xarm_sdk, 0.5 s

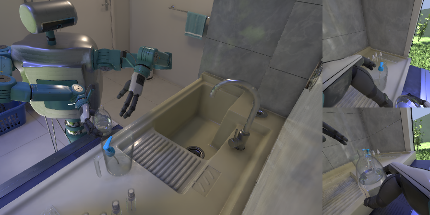R 415 255 60, 28 82 -50, 96 -28 6, 71, tips 15 7 124, 20 94 126, 4 92 126. L 470 339 223, 11 -57 -82, -98 -18 -1, 96, tips 15 13 123, 21 -105 124, 4 -106 125. Camera 1112 383 687, -80 14 -59, 11 99 8
right.set_servo_cartesian([415.2, 255.2, 60.3, 173.1, -59.9, 79.4])
right.set_gripper_position(629)
right.move_thumb(15.3, 6.7, 124.1)
right.move_index(19.8, 94.0, 126.0)
right.move_middle(3.8, 91.7, 125.5)
left.set_servo_cartesian([469.6, 338.6, 223.1, -179.6, -35.4, -80.0])
left.set_gripper_position(850)
left.move_thumb(15.1, 12.6, 122.8)
left.move_index(21.5, -105.4, 123.9)
left.move_middle(3.6, -106.4, 124.8)

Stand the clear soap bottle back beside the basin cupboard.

right.set_servo_cartesian([415.0, 254.9, 61.0, 173.1, -59.9, 79.5])
right.set_gripper_position(499)
right.move_thumb(18.7, 50.8, 114.3)
right.move_index(19.7, 68.0, 126.2)
right.move_middle(4.4, 69.8, 122.6)
left.set_servo_cartesian([417.2, 317.9, 154.1, -180.2, -51.9, -84.3])
left.set_gripper_position(846)
left.move_thumb(15.2, 12.6, 122.8)
left.move_index(21.4, -105.6, 123.8)
left.move_middle(3.6, -106.6, 124.8)
